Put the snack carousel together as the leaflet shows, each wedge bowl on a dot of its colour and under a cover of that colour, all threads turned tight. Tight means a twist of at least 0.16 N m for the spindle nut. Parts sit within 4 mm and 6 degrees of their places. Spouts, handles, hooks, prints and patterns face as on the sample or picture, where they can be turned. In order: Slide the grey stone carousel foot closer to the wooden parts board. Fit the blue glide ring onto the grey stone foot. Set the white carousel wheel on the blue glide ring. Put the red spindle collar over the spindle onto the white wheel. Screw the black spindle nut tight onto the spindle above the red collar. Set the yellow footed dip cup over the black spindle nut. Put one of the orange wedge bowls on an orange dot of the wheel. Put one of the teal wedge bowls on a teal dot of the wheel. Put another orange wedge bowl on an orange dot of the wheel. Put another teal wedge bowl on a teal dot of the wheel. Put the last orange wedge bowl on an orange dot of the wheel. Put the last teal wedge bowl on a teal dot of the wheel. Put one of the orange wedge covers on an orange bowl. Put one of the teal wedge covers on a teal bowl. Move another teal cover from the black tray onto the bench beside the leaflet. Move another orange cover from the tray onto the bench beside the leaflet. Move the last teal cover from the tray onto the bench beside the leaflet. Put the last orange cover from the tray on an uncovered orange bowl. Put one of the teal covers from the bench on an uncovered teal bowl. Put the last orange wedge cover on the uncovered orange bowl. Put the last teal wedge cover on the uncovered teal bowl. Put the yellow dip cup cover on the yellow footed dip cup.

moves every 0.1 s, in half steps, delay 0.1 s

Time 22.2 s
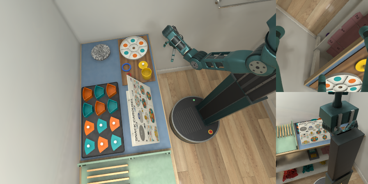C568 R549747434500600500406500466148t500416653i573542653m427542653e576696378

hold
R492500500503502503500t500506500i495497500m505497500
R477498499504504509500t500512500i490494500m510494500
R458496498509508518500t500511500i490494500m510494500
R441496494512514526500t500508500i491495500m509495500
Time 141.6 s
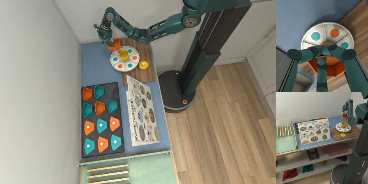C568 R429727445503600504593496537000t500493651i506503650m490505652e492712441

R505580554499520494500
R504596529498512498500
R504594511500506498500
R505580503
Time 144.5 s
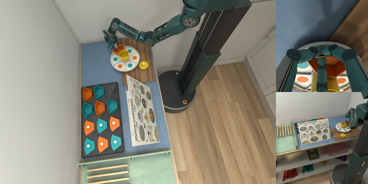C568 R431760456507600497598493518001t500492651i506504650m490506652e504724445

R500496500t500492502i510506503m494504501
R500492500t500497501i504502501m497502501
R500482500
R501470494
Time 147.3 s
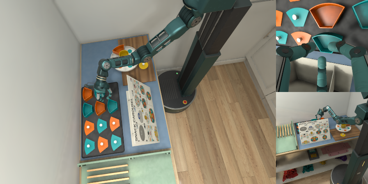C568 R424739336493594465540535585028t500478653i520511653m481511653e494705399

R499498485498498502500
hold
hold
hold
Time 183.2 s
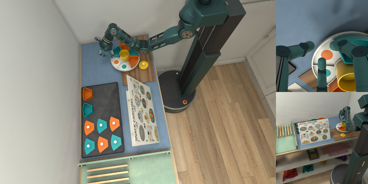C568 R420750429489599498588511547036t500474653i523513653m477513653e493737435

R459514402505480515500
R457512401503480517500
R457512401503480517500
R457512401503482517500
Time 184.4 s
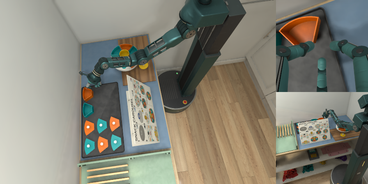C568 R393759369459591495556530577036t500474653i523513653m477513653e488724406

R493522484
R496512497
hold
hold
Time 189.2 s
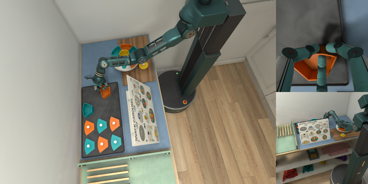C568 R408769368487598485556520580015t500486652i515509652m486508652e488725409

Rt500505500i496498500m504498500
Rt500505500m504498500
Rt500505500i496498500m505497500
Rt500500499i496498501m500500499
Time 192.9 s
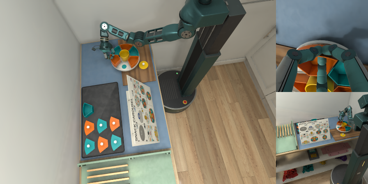C568 R423756429506598480526518595000t500493651i506504652m491505652e486724445

R504504503502500498500
R500508500503500495500
R496512497504500491500
R495514497504502489500
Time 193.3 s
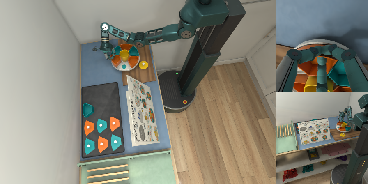C568 R424758429507598481526517595000t500493651i506504652m491505652e486725445

R493510505504506491500
R495504513503514496500
R497498526500524500500
R499500535500532502500
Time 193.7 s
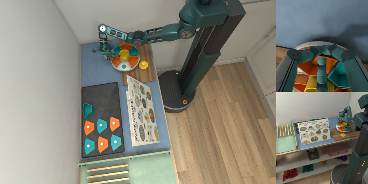C568 R423760430512598483531512594000t500493651i506504652m491505652e484722445

R500500539500534500500
R503500537500536500500
R505500536500536500500
R507500536500536500500
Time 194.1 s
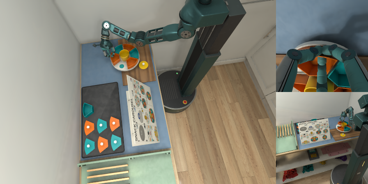C568 R423760438507598480553513584000t500493651i506504652m491505652e488727448

R509498537500534500500
R511500537500534500500
R513500535500536500500
R516500534502536498500m513492492
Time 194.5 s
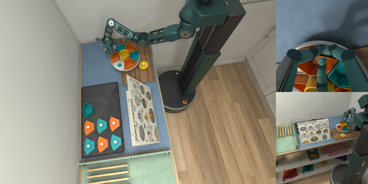C568 R424760445502598479572513568000t500493651i506504652m491505652e493733451

R518500532502536498500
R518500530500534500500
R523500529500534500500
R523500529500534500500
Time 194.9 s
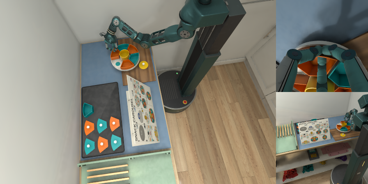C568 R428760452497598480587513547000t500493651i506504652m491505652e498739453

R522500523500530500500
R519500518500524500500
R512500511500514498500
hold
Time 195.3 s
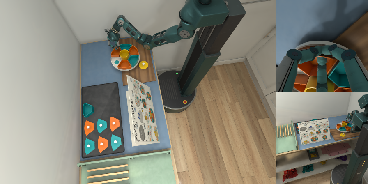C568 R432760457492598480595513527000t500493651i506504652m490505652e503744453

hold
R500500500500500500500
hold
R500500500t500506497i492495495m508495495
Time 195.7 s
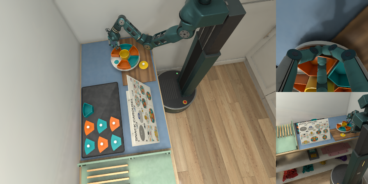C568 R432760458492598481596512525000t500493651i506504652m490505652e503744453

Rt500501499i499499499m501499499
R500502500t500499500i501500500m499500500
Rt500499500i501501500m499500500
R500500498t500498500i502501500m499501500
R500498498t500497500i502501500m498501500
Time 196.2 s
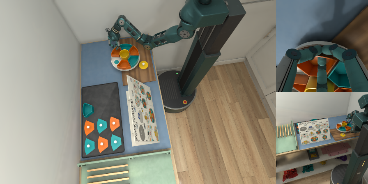C568 R432760458492598481596512525004t500491652i508505652m488507653e503744453

R500490500t500491500i506504500m494503499
R500476500i506504500m496503499
R496462489502498502500t500495501m498501500
R486448458503492505500t500498501i503502501
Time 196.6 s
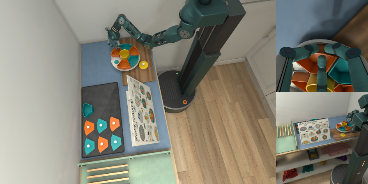C568 R432757457492598481596513525017t500483652i514508652m484509652e503744453

R478448426505486507500t500495501i505503501m496502501
R471462402504482511500t500491500i508505500m493504500
R469480392506480511500t500493500i507504500
R467486389505480513500
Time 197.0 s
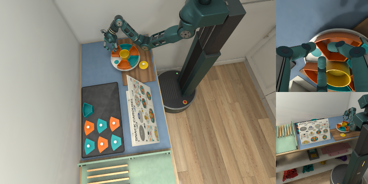C568 R427748442488598483592517535030t500476653i520512652m480512652e497740448

R467488389503480513500t500499500
R467488391503480513500
R467488391503482513500
R467490389501482515500
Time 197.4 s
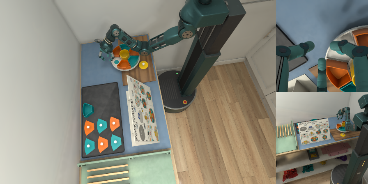C568 R420745419482597484584524549036t500474653i523513652m477513652e494739435

R467490389501482515500
R467490389501484515500
R467488391501486515500
R467490391499486514500
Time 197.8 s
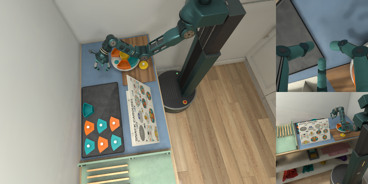C568 R413743395474595483575531559036t500474653i523513652m477513652e492736423

R467488391499486514500
R469490392499486514500
R469488390497486516500
R467490391497488516500
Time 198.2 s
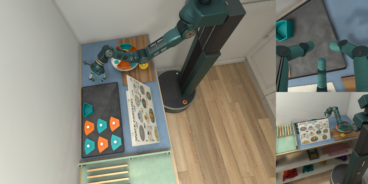C568 R406741372467592480565537566036t500474653i523513652m477513652e490730412

R467490391497488514500
R465490391497490514500
R466490395495490515500
R472490409495492513500
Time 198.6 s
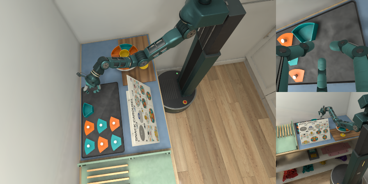C568 R399739349460588475556544570036t500474653i523513652m477513652e488721401

R478492428496494509500
R486496450498496508500
R491500474
R496500489
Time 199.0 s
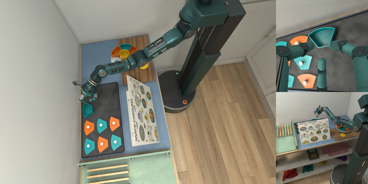C568 R395738335456585473550549572036t500474653i523513652m477513652e487709393

R498498498498500502500
hold
hold
R500502502
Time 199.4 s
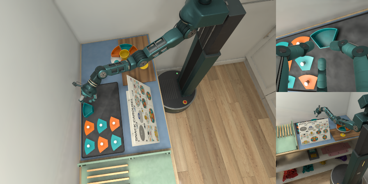C568 R395737334455585472549550571036t500474653i523513652m477513652e487708393

R500512502e498510500
R500526502e500526500
R500542500e500538500
R500548500e498542498
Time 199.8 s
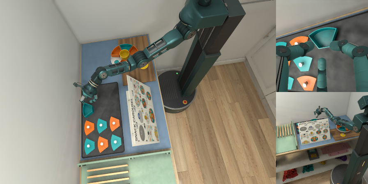C568 R395741334455585472549550571036t500474653i523513652m477513652e487711393

R500544500e500540500
R500536500e500536500
R500534500e498534500
R500534500e498534500
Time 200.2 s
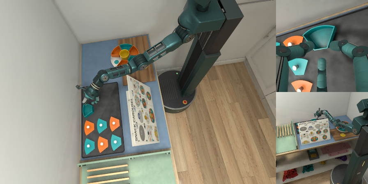C568 R394750334455585472549550571036t500474653i523513652m477513652e487719393

R500536500e498536500
R500536500e498536500
R500536500e500536500
R500532500e498534500
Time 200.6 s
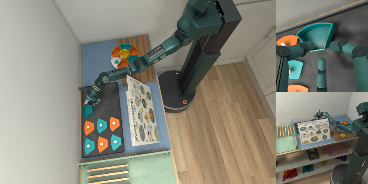C568 R394758334455585472549550571036t500474653i523513652m477513652e487727393

R500532500e498534500
R500524500e498532500
Re498520500
hold
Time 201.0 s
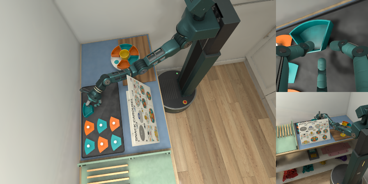C568 R394764334455585472549550571036t500474653i523513652m477513652e487734393

hold
hold
hold
R500518500
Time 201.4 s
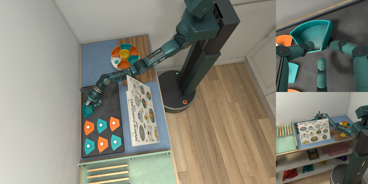C568 R394764334455585472549550571036t500474653i523513652m477513652e487735393

R502530500
R504538503500498498500
R509532506502498498500
R528522522503500495500
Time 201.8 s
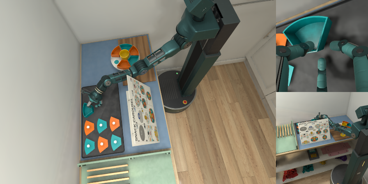C568 R395769335456585471549549572036t500474653i523513652m477513652e487737393

R548508536506500491500
R557498548508500489500
R563496552509500487500
R563498552509500487500
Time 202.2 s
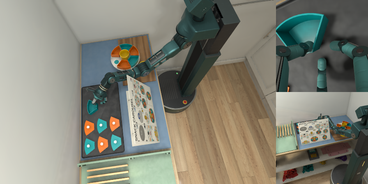C568 R405771342461589475552543574036t500474653i523513652m477513652e491749396

R561498549509500487500
R562498547507500485500
R556498544507500487500
R544498535506500489500
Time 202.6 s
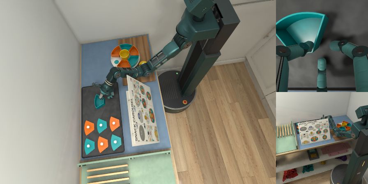C568 R418771353469593480555535576036t500474653i523513652m477513652e496759400

R528500522
R514500511503500496500
hold
hold
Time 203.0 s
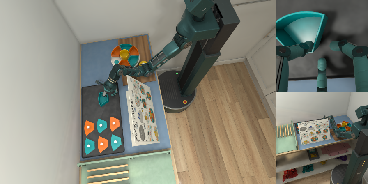C568 R423771357472594482556531577036t500474653i523513652m477513652e497762402

hold
R498488500
R495474497
R483456494498500498500
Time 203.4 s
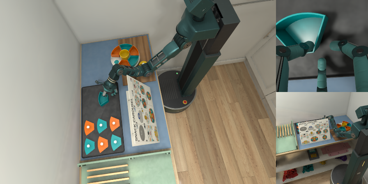C568 R423769357472594482556531577036t500474653i523513652m477513652e497761402

R467444493495500493500
R443450490490500488500
R427468489487500485500t500503500i498499500m502499500
R431494490488500487500t500503499i497498499m503498499
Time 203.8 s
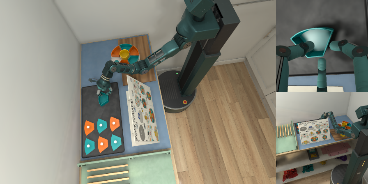C568 R415759355479595478558530575036t500474653i523513652m477513652e489749401

R446510495489502492500t500508497i490494496m510494496
R470520496t500501500i499499500m501500500
R488518500496500499500t500505499i494497498m506497498
R498512500t500498501i503502502m497502502
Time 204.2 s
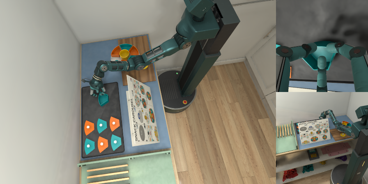C568 R405761353484595473561531573024t500479651i517510651m483510651e483736403

Rt500498501
hold
hold
R502510498
R502518498
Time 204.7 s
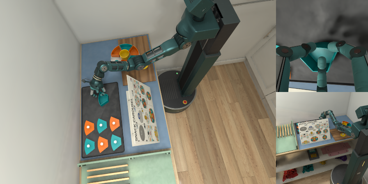C568 R405762354484595472560532573028t500478652i519511652m481511652e483737403

R502526500
R502524500t500503500i498499500m502499500
R500522500t500505500i496498500m504498500
R500516500t500505500
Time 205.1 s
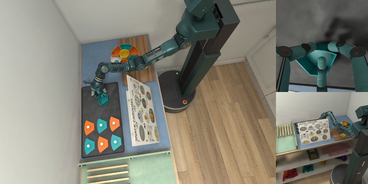C568 R406767353484595472560532573028t500478652i519511652m481511652e484740403

R500510500t500505500i496498500m504498500
Rt500505500i496498500m504498500
Rt500505500i496498500m504498500
Rt500505500i496497500m504498500
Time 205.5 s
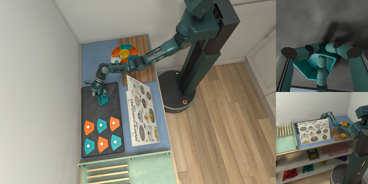C568 R406769353484595472560532573016t500485652i515508652m485508652e485741403

Rt500505500i496497500m504498500
Rt500505500i496497500m504498500
Rt500505500i495497500m504497500
Rt500500499i495497500m500500499
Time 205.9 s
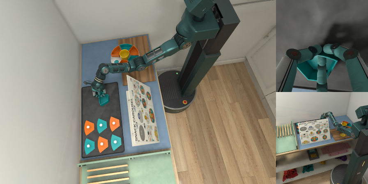C568 R406769353484595472560532573006t500491653i510506653m489506653e485741403

Rt500502499i498499499m502499499
Rt500508495i492495494m510494494
R500498500t500514493i486492490m518490490
R500482500t500515492i484491488m519489487
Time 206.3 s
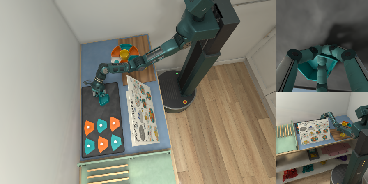C568 R406769353484595472560532573002t500493652i507504652m490506653e485741403

R501464504i484491489m518489488
R505442527502496498500i484491489m519489488
R509432555503490496500i483490489
R516436583503482495500t500514492i482490487m520488486
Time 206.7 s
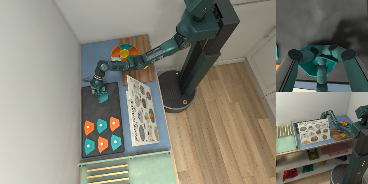C568 R406761357485595473559530575000t500494652i507504651m491505652e483738404

R520452600504478491500t500515492m521488486
R521462606502476490500i482489487
R521466606500478490500
R523468609500478490500
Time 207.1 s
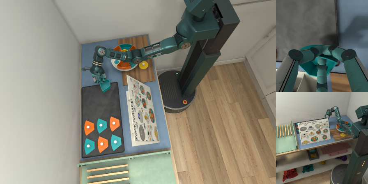C568 R411751377494596473548526583000t500494652i506504652m491505652e479734415

R521466608498478491500
R521468608496480491500
R520468610496480491500
R522470611493480493500
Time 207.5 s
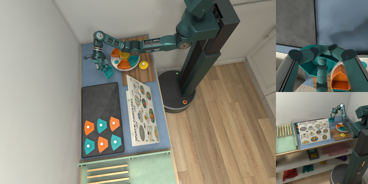C568 R415744400504596471537526589000t500494652i506504652m491505652e476728430

R521474608491482492500
R522500602491484494500
R522528594491486496500
R517558565493490496500
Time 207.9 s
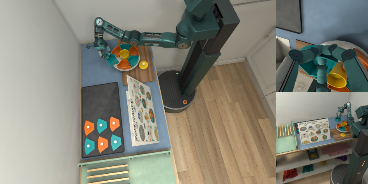C568 R420742422512593466526530592000t500494652i507504652m491505652e476720445

R511568535
R506558509
R504538503
R502516500
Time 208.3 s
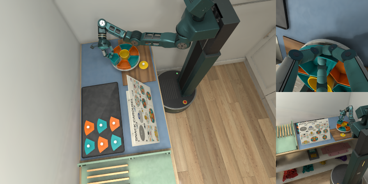C568 R422754429514592464524532592000t500494652i507504652m491505652e479727451

hold
hold
hold
R503506496501500504500t500514492m522488485
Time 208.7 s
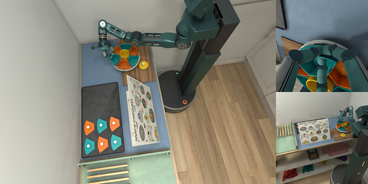C568 R422755429514592464524532592000t500494652i507504652m491505652e479729451

R507510497502502509500
R509512498502502509500
R508510500503502507500
R508506502
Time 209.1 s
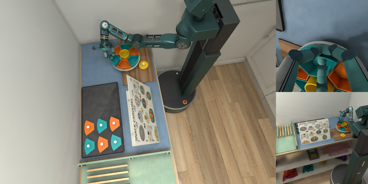C568 R423757429509593466523532592000t500494652i506504652m491505652e481735450

R508504502
R506504501500500498500
R500508500503500495500
R496512499506500489500
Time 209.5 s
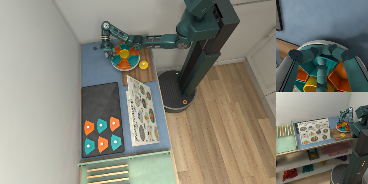C568 R425758429508594466524531592000t500494652i506504652m491505652e482739450

R495514497507500487500
R496510497t499514492m522489485
Rt499514492m522489485
Rt499514492m522489485
